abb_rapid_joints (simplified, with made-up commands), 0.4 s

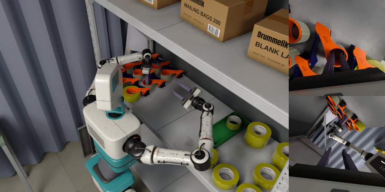R joints 114 59 -102 100 8 50 -116, 451 -64 281, 0 100 0, -82 0 -57, 46. L joints 107 43 -94 75 -80 100 -19, 540 300 37, 0 0 -100, -78 -63 0, 20. Torso joints 388. Base. Camera -441 -936 1301, 46 60 -66, 78 -63 -3
T_ROB_R: MoveAbsJ [114.1,59.4,-101.6,99.8,7.8,50.3,-116.0], v10, fine, tool0;
T_ROB_R: g_MoveTo 45.6;
T_ROB_L: MoveAbsJ [106.6,43.3,-94.2,75.1,-80.3,100.1,-18.9], v10, fine, tool0;
T_ROB_L: g_MoveTo 20.1;
Set_torso [388.3];
Set_base [0.0,0.0,0.0];

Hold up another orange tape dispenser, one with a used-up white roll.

T_ROB_L: MoveAbsJ [106.3,43.4,-94.2,75.2,-80.4,99.9,-19.4], v10, fine, tool0;
T_ROB_L: g_MoveTo 58.1;
Set_base [0.0,0.1,0.0];
